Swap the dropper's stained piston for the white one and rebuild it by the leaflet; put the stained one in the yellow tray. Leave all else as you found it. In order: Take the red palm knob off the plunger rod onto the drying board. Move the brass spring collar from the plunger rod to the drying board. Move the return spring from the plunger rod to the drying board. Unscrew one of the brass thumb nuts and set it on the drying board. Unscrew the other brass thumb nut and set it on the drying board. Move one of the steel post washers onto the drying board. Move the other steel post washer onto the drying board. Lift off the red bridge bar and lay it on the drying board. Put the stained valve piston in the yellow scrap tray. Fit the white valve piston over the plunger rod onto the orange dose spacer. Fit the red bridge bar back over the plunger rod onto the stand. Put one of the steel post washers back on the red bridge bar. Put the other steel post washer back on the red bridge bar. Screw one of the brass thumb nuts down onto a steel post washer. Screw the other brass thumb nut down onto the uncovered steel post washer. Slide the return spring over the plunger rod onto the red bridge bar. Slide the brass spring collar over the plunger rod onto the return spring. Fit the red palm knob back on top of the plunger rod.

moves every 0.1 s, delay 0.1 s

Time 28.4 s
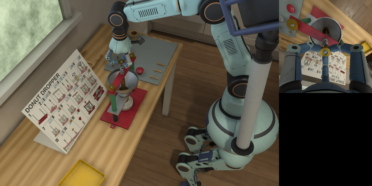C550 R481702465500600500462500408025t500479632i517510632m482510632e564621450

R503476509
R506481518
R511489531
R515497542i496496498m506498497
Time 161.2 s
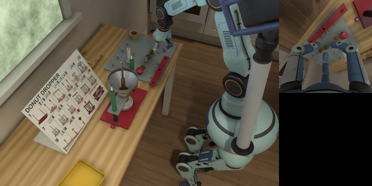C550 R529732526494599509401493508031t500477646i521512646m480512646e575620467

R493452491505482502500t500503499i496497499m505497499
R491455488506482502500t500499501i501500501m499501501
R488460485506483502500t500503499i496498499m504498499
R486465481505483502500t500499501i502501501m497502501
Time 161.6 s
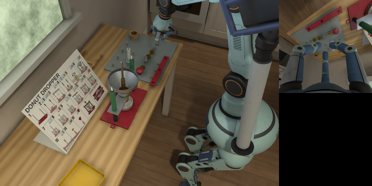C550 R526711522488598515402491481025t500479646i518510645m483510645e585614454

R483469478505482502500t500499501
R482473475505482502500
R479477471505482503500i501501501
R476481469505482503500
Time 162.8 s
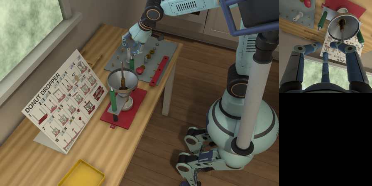C550 R493692479464591520444497417029t500478647i520511647m480511646e595610444

R477502469503489502500
R485501480502493502500
R492500490500496501500
hold
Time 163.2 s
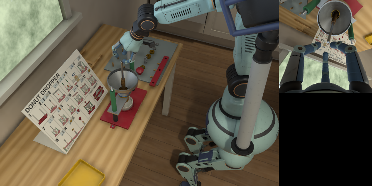C550 R482693466459589519459501409029t500478647i520511647m480511646e590611445

hold
hold
R501509500
R501520499
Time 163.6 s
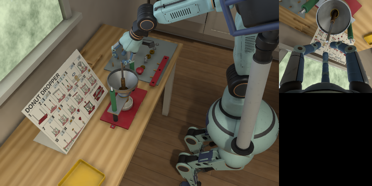C550 R482693465459589518461500408029t500478647i520511647m480511646e590611445

R500533499
R500543500
R500549500
R500551500
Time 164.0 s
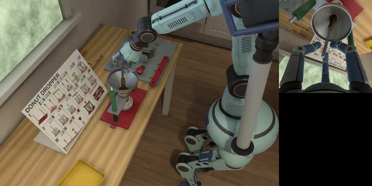C550 R482709465459589517461500408029t500478647i520511647m480511646e585613445

R500546500
R501536500
R501526500
R500518500
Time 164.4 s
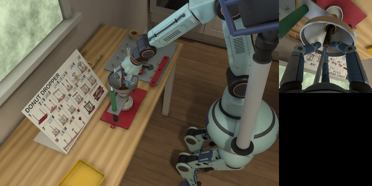C550 R482727465459589517461500408029t500478647i520511647m480511646e575616447

R500509500
hold
hold
R500500500t500505500i496497500m504498500
Rm508496500
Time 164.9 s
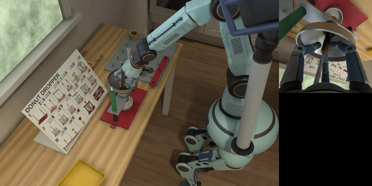C550 R482730465459589517461500408029t500478647i520511647m480511646e572617447

Rt500506500i496497500m504498500
Rt500505500i495497500m504498500
Rt500502499i498499499m501499499
Rt500504498i494497497m506496497
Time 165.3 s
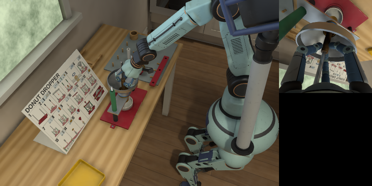C550 R482730465459589517461500408020t500483647i516509647m485509647e572617447

Rt500506496i492496495m509494495
Rt500506497i493496496m508495496
hold
hold
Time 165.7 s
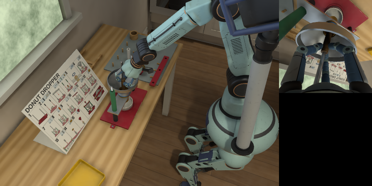C550 R482730465459589517461500408017t500483646i514509646m486508646e572617447

R500491500
R500482500
R500474500
R500469500
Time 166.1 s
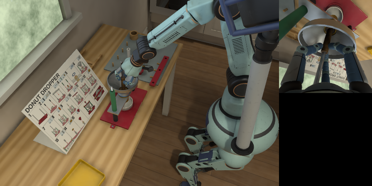C550 R482727465459589517461500408017t500483646i514509646m486508646e575616447

R500462500
R500456500t500507497i493494496m508495496
R500454500t500508496i492494495m510494495
R500455500
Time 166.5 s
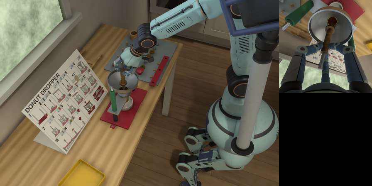C550 R482710465459589517461500408017t500483646i514509646m486508646e583613446

R500454500
R500454500i492494496
R500455499
R499455499501499500500
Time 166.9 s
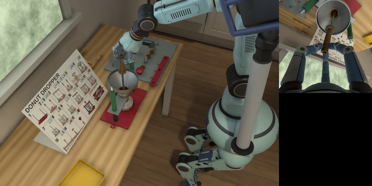C550 R482693465459589517461500408017t500483646i514508645m487508646e591611445

R499456499
R498459497500498500500
R495471488500496500500
R490483476500494500500m508493495
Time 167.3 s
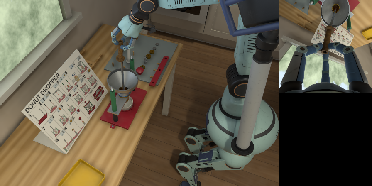C550 R482671464458589517462500407016t500484646i515508646m487508646e594611445

R484494462500493499500
R480501453500493499500
R479506449499492499500
R479510449499492499500
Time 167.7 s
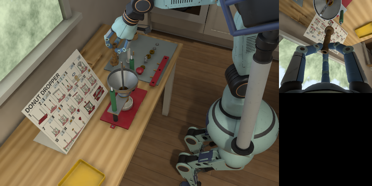C550 R475667449458590514471501404016t500483646i515508646m487508645e588612444

R480514451500492499500
R480517451500491500500
R481520453499491500500
R482524455499492499500
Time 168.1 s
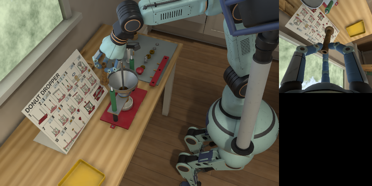C550 R466673427458590509483502401016t500483646i515508646m487508645e577615440

R482528456499492499500
R482531457499491499500t500509496i492493495m507494496
R483533459499492500500
R484536461500492500500
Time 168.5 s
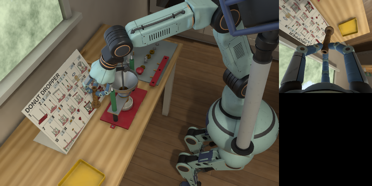C550 R458685407459591503496501400016t500483646i515508646m487507645e565620434

R485538463500492500500
R485539463499492499500
R485539463499492499500
R485538464500492500500
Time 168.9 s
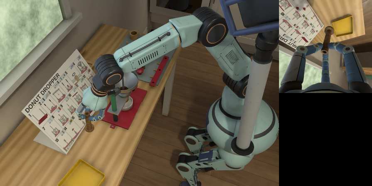C550 R451701390460592498508501400016t500483646i515508646m487507645e554628425

R485539463500492500500
R485539463499492499500
R485539464499492499500
R485541466499492500500
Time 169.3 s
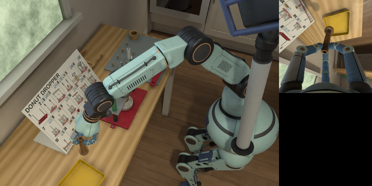C550 R445716376462592494518501402016t500483646i515508646m487507645e543640416

R488542472500494500500
R492544479500496500500
R495537489
R498526496
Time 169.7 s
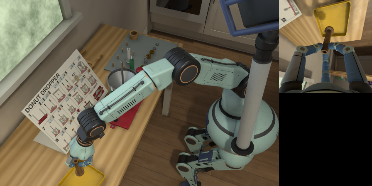C550 R439735362464593490528501404016t500483646i515508646m487507645e534655408

R500513499
hold
hold
hold
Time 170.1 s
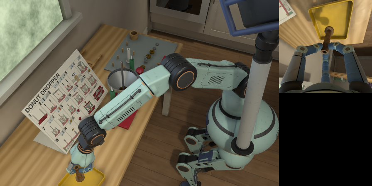C550 R438744360464593489529500404016t500483646i515508646m487507645e533658406

R500508501
R500517501
R500523500
R500523500i492493496m506494497
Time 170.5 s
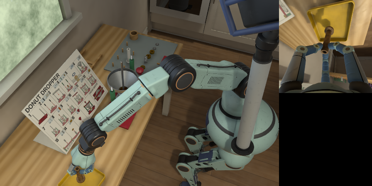C550 R438749360464593489529500404016t500483646i515508646m487507645e532660406

R500519500
R500513500
R500506500
hold
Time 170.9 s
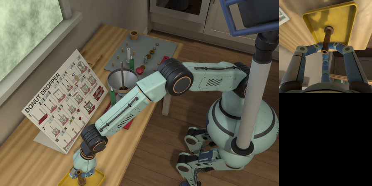C550 R438756360464593489529500404016t500483646i515508646m487507646e530663405

hold
R500501500
hold
R500502500
R500500500
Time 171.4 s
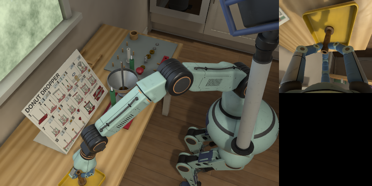C550 R438756360464593489529500404016t500483646i514507646m486507646e530663405

hold
hold
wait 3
R500500500t500505498i496496498m504497498
R500499500t500499500i499500500m501500500
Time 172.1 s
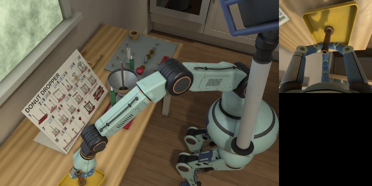C550 R438756360464593489529500404016t500483646i514507646m486507646e530663405

R500497500t500498500i502501500m498501500
R500496500t500496500i504502500m496502500
Rt500493500i507504500m492504500
Rt500493500m493504500
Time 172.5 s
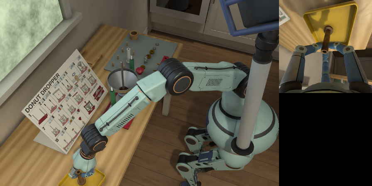C550 R438756360464593489529500404020t500481647i516508646m485508646e530663406

Rt500496500
Ri502502500
R500498500
R500491500
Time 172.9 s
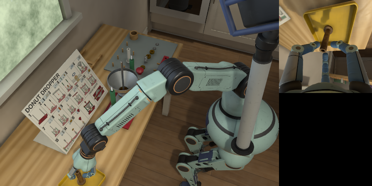C550 R438755360464593489529500404035t500474647i522512646m478512646e530663406

R500481500
R501467502500501499500
R501456505500502498500t500501500
R503451513500504498500t500504499i495497499m504498499
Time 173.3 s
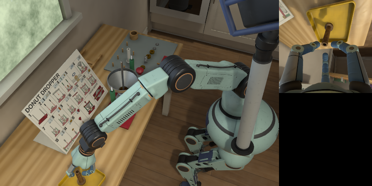C550 R438747361464593489529500404035t500474647i522513646m478512646e532659407

R505454522500505497500t500501500i499500500m500501500
R507461532500504497500m500500501
R509466539500504497500m499501501
R510469542500505497500
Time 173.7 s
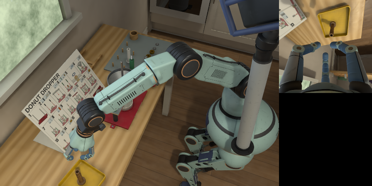C550 R440727370467594491523499403032t500476646i520512646m479512646e537648413

R511470544500505497500t500499500
R511471544500504497500
R511472544500504497500
R510472544500504497500
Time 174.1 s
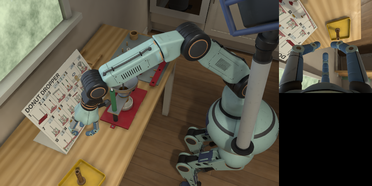C550 R445714389470595493516498401034t500475646i521513646m478513647e544637423

R510472544500504497500
R510475545500505497500
R511476546501505497500
R512479548501504497500
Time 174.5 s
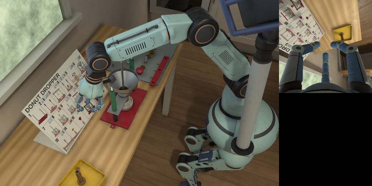C550 R450702409473596494509496400034t500475646i521513646m478513647e551630432

R512481549500504497500
R511485549500505497500
R511487550500505498500
R512490551501504498500
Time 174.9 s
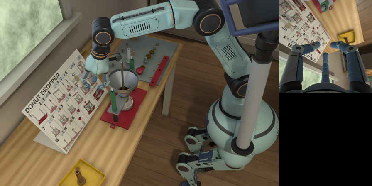C550 R456694430477597496502496400034t500475646i521513646m478513647e556625440

R513493552501504497500
R513496552500505497500
R512498552500505497500
R512499553500504497500
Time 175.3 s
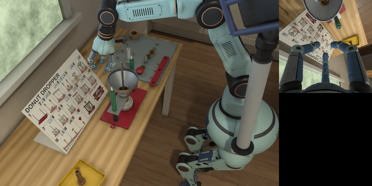C550 R462690452480598497495496400034t500475646i521513646m478513647e560623447

R512500553501504497500
R513500552501505497500
R512500551501505498500
R512500552500504498500
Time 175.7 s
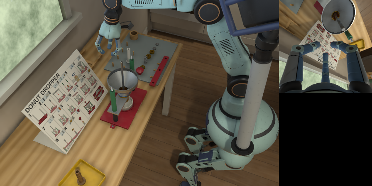C550 R468690475484599498488496401034t500475646i521513646m478513647e561624453

R513501553500504497500
R512503552501505497500
R512505551501505497500
R512510551500504497500
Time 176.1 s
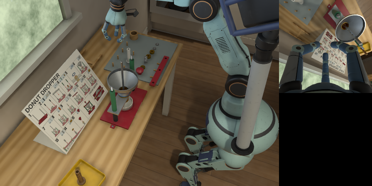C550 R474690498488599499482496402034t500475646i521513646m478513647e559627461

R512515549500505497500
R511521547501505497500
R511527545501505497500
R510533540500505498500
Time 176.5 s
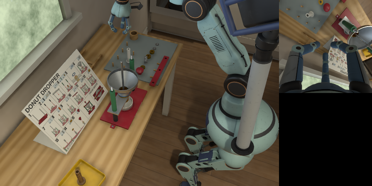C550 R479697520492600499475497403034t500475646i521513646m478513647e556633471

R509537537500505498500
R508541533501505497500
R506544530501505497500
R505546526501504498500
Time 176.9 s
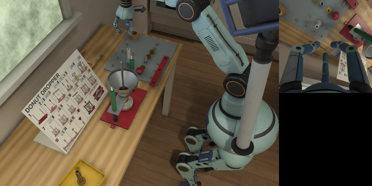C550 R483710535495600499468498405034t500475646i521513646m478513647e552642481

R505548522500504498500
R505549516500503498500
R503546511501502499500
R501537505
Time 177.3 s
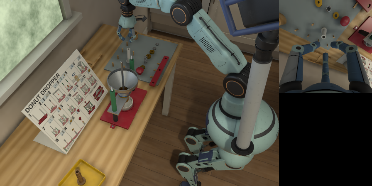C550 R486733546500600499462499408034t500475646i521513646m478513647e548652489

R500524501
R500512500
hold
R500500500
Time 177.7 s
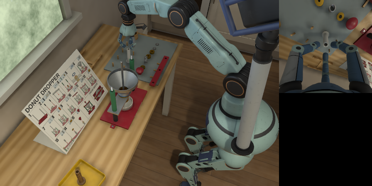C550 R486745548500600500461500408034t500475646i521513646m478513647e546656491

hold
R500501500
R499508499
R499516498
R499520498
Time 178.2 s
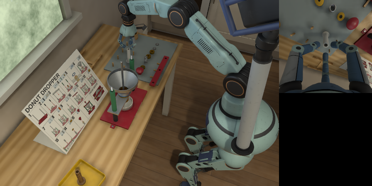C550 R486746548500600500461500408034t500475646i521513646m478513647e546657491

R499518499
R500512500
hold
hold
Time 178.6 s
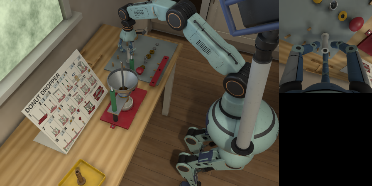C550 R486754547500600500461500408034t500475646i521513646m478513647e545659492

Rt500506500i496497500m505497500
Rt500504500i499499500m502499499
Rt500504499i494496498m506496498
Rt500505500i496498500m504497500
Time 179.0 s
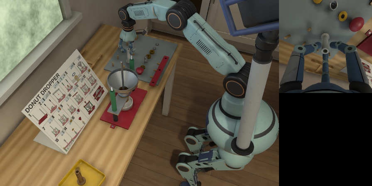C550 R486754547500600500461500408028t500479646i519511646m481511646e545659492

Rm503498501
Ri498499501m502499501
Rt500504500i497498500m504498500
Ri496498500
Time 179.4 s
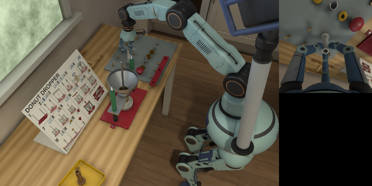C550 R486754547500600500461500408019t500483647i515509646m484509647e545659492

Rt500502499i498498499m504498498
Rt500505497i494496496m507496495
Ri494497496m507496496
Rm506496497
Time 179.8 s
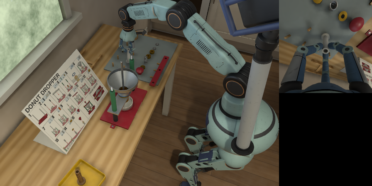C550 R486754547500600500461500408017t500484647i514508646m486508646e545659492

Ri495498498m505496498
hold
hold
R500491500
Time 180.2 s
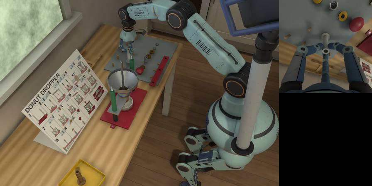C550 R486754547500600500461500408016t500485646i514508646m486508646e545659492

R500483500
R500477500
R500473500
R500466499
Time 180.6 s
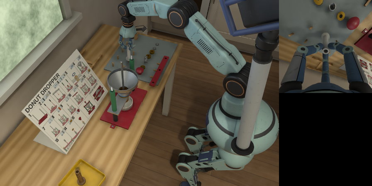C550 R486748547500600500461500408016t500485646i514508646m486508646e546657491

R499460496
R499455491
R499452487
R498452481i493498497m506495496
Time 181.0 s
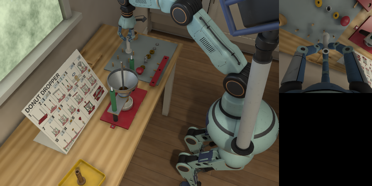C550 R486731545500600500461500408016t500485646i514508646m486508646e548650488

R498454476t500505498i492497497m507494496
R497457472t500506497i491496496m508494495
R497459469
R497459469i492496496
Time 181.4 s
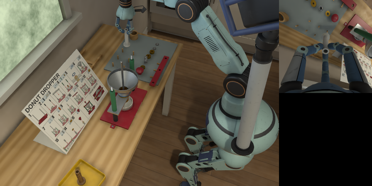C550 R485710535499600501461500408016t500485646i513508646m486508646e552641480

R497458468t500505498i494497497m507496497
R497459468t500504498i495498497m506496497
R497461467
R496464464t500505498i493497497m507495497
